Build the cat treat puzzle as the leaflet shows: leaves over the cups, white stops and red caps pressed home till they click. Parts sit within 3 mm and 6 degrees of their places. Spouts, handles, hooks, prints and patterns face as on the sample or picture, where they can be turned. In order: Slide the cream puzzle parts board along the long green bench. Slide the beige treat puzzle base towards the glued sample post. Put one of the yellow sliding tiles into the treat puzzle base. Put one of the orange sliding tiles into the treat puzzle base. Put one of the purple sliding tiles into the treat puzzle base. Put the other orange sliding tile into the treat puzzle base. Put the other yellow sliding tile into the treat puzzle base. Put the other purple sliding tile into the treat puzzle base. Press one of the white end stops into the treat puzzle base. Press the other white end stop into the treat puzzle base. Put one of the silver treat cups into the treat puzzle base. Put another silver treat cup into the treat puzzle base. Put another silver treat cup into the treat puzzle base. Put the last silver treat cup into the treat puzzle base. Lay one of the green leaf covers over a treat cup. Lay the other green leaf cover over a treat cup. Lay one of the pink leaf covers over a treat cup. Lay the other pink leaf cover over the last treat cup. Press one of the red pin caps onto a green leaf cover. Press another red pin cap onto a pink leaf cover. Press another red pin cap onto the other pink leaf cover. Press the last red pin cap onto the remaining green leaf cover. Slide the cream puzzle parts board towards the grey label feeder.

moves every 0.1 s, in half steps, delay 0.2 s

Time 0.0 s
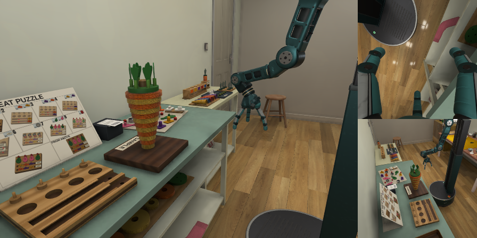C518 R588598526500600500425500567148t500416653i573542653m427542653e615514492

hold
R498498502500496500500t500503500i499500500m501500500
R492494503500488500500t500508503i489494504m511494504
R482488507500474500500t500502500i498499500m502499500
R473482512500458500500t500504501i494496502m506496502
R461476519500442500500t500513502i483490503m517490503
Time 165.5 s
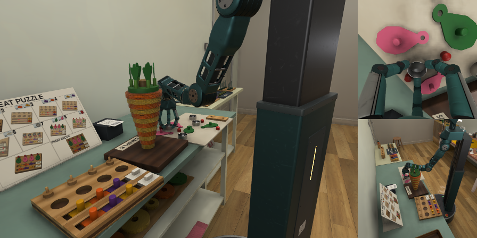C518 R483598538500600500500500400038t500472652i523513652m477513652e521544466

R510430477500496500500m516491493
R523436450500494500500
R533456424500490500500
R540480405498490498500
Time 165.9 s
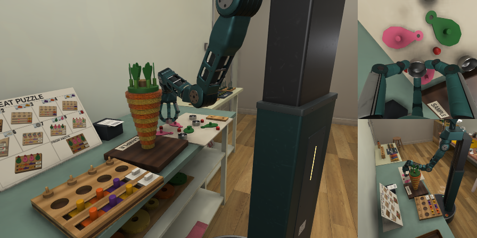C518 R485586533500600501502501400037t500472652i523513652m477513652e523546463

R541494397498492498500
R539500395
R535502393
R531502392
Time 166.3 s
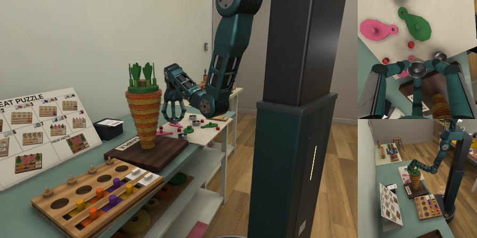C518 R493583512500600501508501400037t500472652i523513652m477513652e533552447

R527502390498504500500
R519500390
R511500391
R503502390
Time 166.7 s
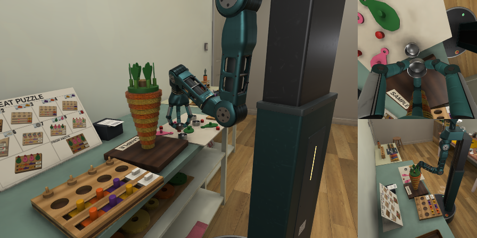C518 R499583490500600501506501400037t500472652i523513652m477513652e545554433

R495502390498496500500
R485502391498490500500
R473502392498482498500
R461502394498476498500
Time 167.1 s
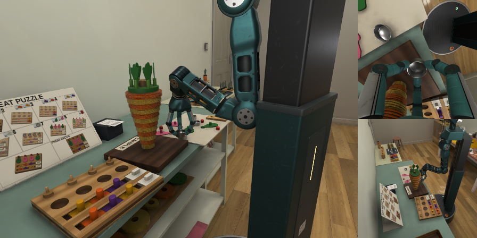C518 R498583467500600501509501400037t500472652i523513652m477513652e557553429

R451502397498470500500
R443502402498466500500
R436500406498464500500
R428500411498464500500
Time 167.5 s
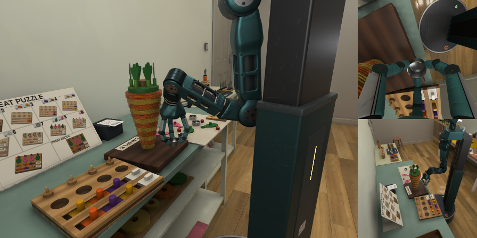C518 R489584446500600501529501404037t500472652i523513652m477513652e554553435

R424500415498464500500
R418500417498464500500
R417500421498464500500
R417500425498464500500
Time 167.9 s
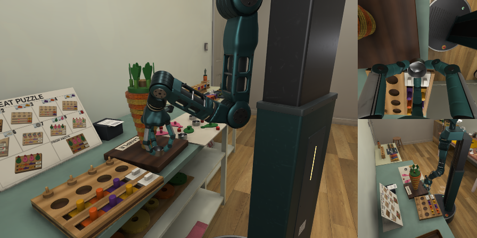C518 R474584428500600501552501415037t500472652i523513652m477513652e540554432

R415500428498462500500
R413500428498462502500
R411500430498462502500
R411498434498460502500
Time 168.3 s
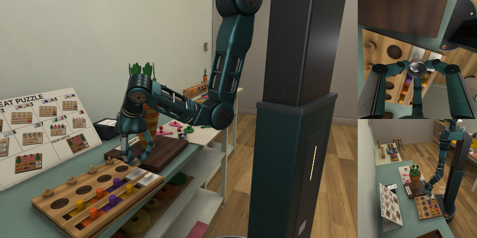C518 R457584413501600501573500432037t500472652i523513652m477513652e525551425

R409498434498458500500
R409500436498458500500
R409500436498458502500
R409500436498456502500
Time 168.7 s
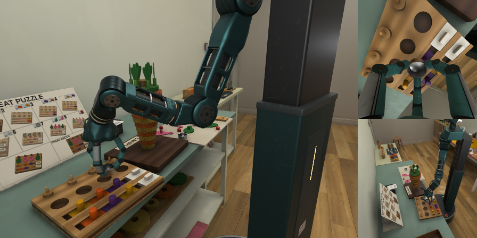C518 R438584399501600500590499456037t500472652i523513652m477513652e510545418

R410500438500456502500
R418506445500460502500
R433514456498468502500
R458522475498480502500
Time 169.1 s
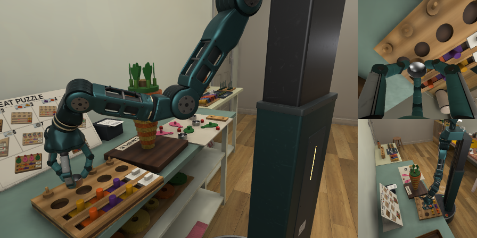C518 R420584386501600501599499485037t500472652i523513652m477513652e496535411

R479522489498490502500
R494516498
hold
hold
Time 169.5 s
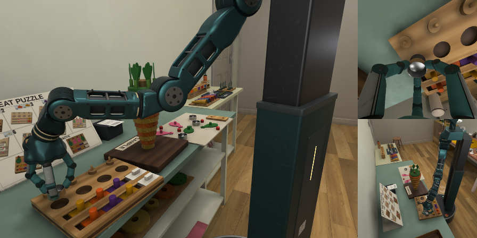C518 R414588382501600500600499495037t500472652i523513652m477513652e491531409

hold
R504512500497500508500
R506524500495500512500
R510528501495500514500
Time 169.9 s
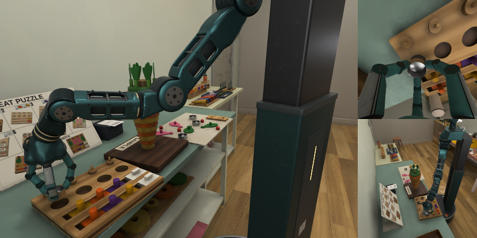C518 R414589382498600499600502495037t500472652i523513652m477513652e493532410

R506520504495500514500
R506514504
R504510504500500500500
R500510500503500490500
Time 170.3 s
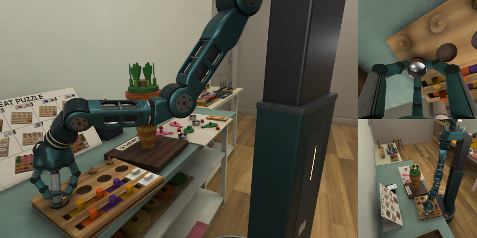C518 R415594382490599496599510495037t500472652i523513652m477513652e499538412

R496510498507500483500
R494506496505500486500
R496502496503500492500
R498500500502500496500
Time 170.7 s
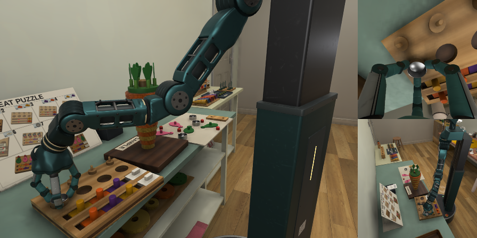C518 R415596382498600499600502495037t500472652i523513652m477513652e493533410

R498498502
R500500502
R502502500
hold
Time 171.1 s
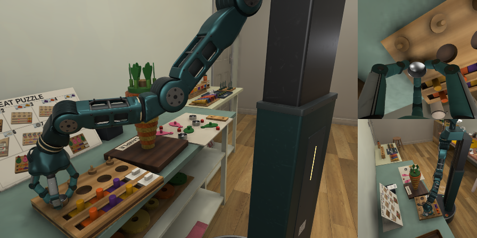C518 R415596382500600500600500495037t500472652i523513652m477513652e492532409

hold
R500500500
hold
Rt500509497i488493495m512492495
R500502500t500503499i496497499m504497499
Rt500499500i501500500m499500500
Rt500499500i501501500
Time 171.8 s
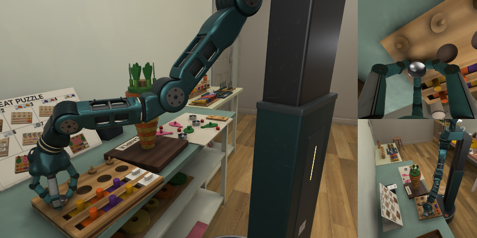C518 R415596382500600500600500495039t500471652i523514652m476514652e492532409

Rt500498500i502501500m499501500
Rt500498500i502501500m498501500
R502498502t500494500i506504500m494504500
R502486502t500492500i511506500m489506500
R502472502
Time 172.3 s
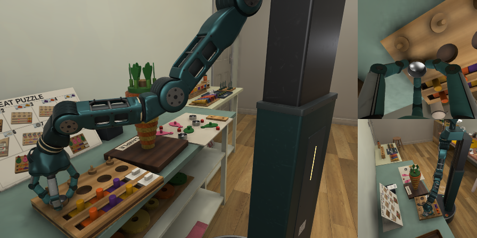C518 R415596382500600500600500495043t500468652i525514652m475514652e492532409

R509450507500504500500t500497500i504503500m496503500
R523436516500510500500
R550446533500520500500
R575470549500528500500
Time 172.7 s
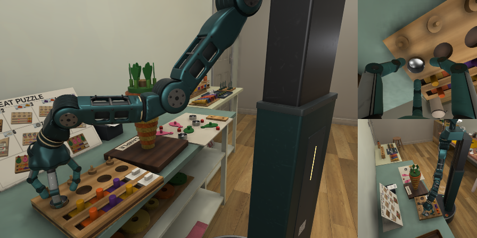C518 R416589383500600500600500493062t500461652i534520652m466520652e495534410

R588488560502536498500
R592496562502540498500
R592500562500540498500
R593502564500540498500
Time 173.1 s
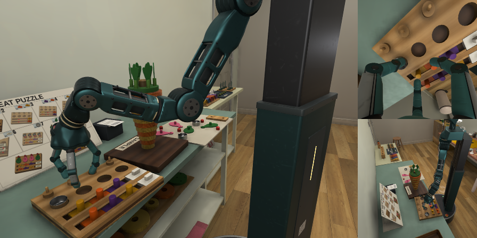C518 R431582394499600500596501472062t500461652i534520652m466520652e508544417

R591502566502542498500
R593502568502542498500
R591500568502542498500
R589500570502542498500
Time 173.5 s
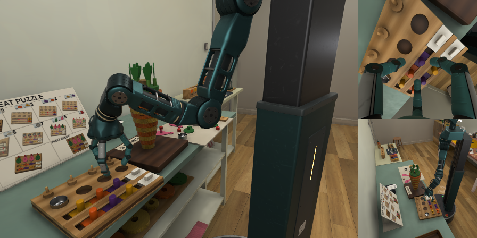C518 R450583407499600500584500445062t500461652i534520652m466520652e523551424

R585502572502542498500
R583502577502542500500
R581502579500542500500
R578502581500542498500
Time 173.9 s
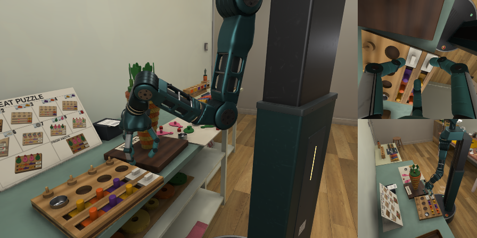C518 R469582421500600500564500423062t500461652i534520652m466520652e537554431

R574500583502542498500
R570500587502542498500
R564500592502542498500
R556502594502540500500
